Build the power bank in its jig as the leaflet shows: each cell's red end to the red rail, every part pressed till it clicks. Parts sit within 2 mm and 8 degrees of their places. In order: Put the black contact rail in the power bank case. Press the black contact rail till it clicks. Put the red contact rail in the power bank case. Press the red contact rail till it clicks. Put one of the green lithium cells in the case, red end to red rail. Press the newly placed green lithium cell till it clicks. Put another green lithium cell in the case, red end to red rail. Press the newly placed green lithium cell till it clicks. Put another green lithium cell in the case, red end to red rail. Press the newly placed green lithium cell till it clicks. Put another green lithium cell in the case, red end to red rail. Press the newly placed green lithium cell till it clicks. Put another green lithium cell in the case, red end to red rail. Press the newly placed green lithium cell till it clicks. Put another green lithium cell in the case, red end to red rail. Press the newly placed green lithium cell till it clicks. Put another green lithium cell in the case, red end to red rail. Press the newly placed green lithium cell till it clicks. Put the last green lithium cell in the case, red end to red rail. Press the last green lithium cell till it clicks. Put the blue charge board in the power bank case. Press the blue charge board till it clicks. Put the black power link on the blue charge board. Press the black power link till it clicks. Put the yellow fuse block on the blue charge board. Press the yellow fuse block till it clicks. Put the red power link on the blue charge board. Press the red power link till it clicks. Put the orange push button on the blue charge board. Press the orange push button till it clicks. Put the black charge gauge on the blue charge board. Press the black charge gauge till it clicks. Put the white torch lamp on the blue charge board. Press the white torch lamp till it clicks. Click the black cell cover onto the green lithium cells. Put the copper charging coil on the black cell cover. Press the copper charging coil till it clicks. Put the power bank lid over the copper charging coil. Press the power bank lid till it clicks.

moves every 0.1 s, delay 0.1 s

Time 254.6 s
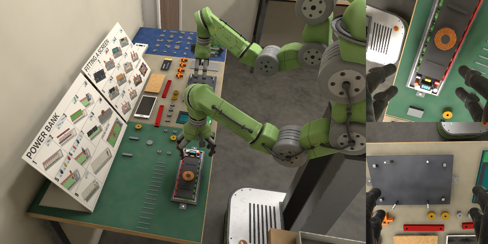C544 R523690531500600500485500401126t518426647i518574647m482574647r482426647e587652495 L514701420500600500401500485089t518552647i518448647m482447647r482553647e582659390

B508484494
B512478491
B515471489
B518465486
B521460484
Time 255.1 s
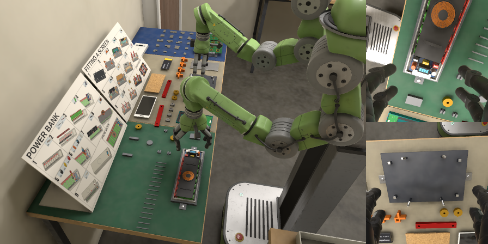C544 R523689541500600500482500402126t518426647i518574647m482574647r482426647e585652506 L511701430500600500401500487089t518552647i518448647m482447647r482553647e577659402

B523456482
B525451480
B527447479
B529443478
B531440476
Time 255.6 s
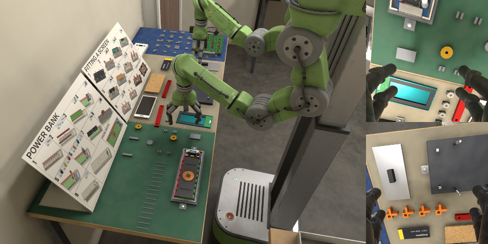C544 R522690577500600500475500403126t518426647i518574647m482574647r482426647e582652535 L502701467500600500400500494089t518552647i518448647m482447647r482553647e567659431

B532438475
B532437474
B533436474
B533436474
B532436475
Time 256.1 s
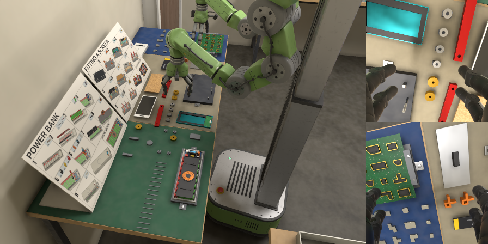C544 R525690622500600500466500406126t518426647i518574647m482574647r482426647e581652575 L495701515500600500400500504089t518552647i518448647m482447647r482553647e557659473

B532437475
B531439476
B529442477
B528445478
B526450479
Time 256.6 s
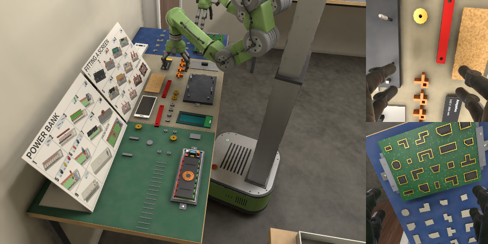C544 R532690662500600500458500409126t518426647i518574647m482574647r482426647e584652614 L493701558500600500401500512089t518552647i518448647m482447647r482553647e550659514

B524454481
B521459484
B519464486
B516470488
B513476490
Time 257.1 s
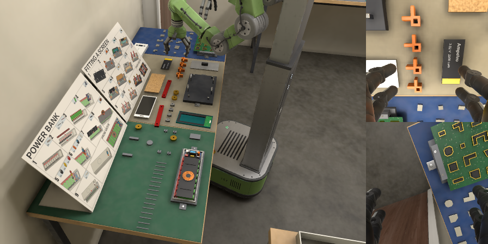C544 R540690695500600500452500412126t518426647i518574647m482574647r482426647e588652641 L494701594500600500402500519089t518552647i518448647m482447647r482553647e548659545

B509482493
B506489496
hold
hold
hold
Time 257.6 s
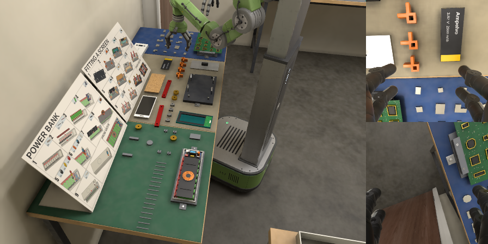C544 R544690708500600500450500414126t518426647i518574647m482574647r482426647e590652651 L495701609500600500402500522089t518552647i518448647m482447647r482553647e547659555

hold
hold
hold
hold
L499500499
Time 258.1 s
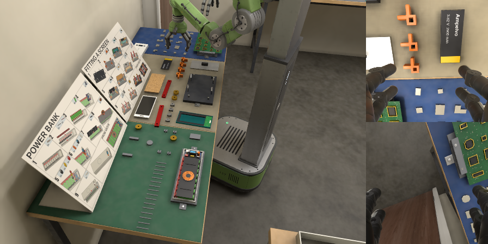C544 R544690708500600500450500414126t518426647i518574647m482574647r482426647e590652651 L495701608500600500402500522089t518552647i518448647m482447647r482553647e547659555

L493500501
L483501504
L470502509
L459504513500499500500
L452505513
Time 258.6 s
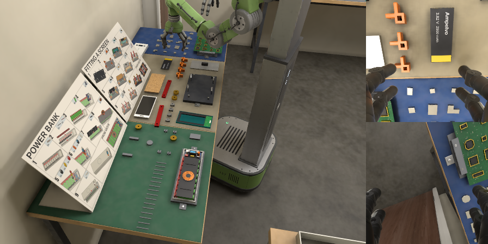C544 R544690708500600500450500414126t518426647i518574647m482574647r482426647e590652651 L487702610500600500402500522089t518552647i518448647m482447647r482553647e542658560

L449506512
L448506510
L448506508
L448506508
L448507508
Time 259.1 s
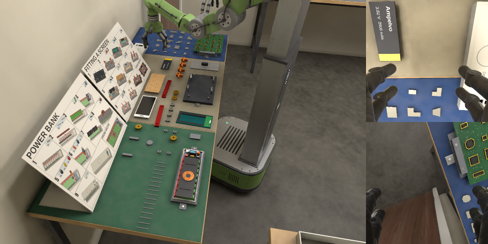C544 R544690708500600500450500414126t518426647i518574647m482574647r482426647e590652651 L460705617501600499402502521089t518552647i518448647m482447647r482553647e521653572

L454506507
L462504506
L475502504
L486501501
L495500500
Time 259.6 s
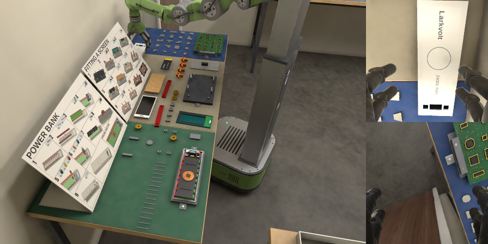C544 R543690708500600500450500414126t518426647i518574647m482574647r482426647e590652651 L437709621501600499402501521089t518552647i518448647m482447647r482553647e502641580

L499499500
hold
hold
hold
hold
L499506499
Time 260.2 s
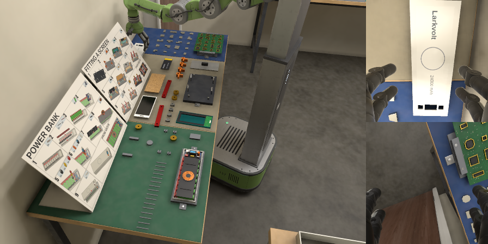C544 R544690708500600500450500414126t518426647i518574647m482574647r482426647e590652651 L435709621500600500402500521089t518552647i518448647m482447647r482553647e501640580

L497513499
L496518498
L497521499
L499519499
L500512499501499501500
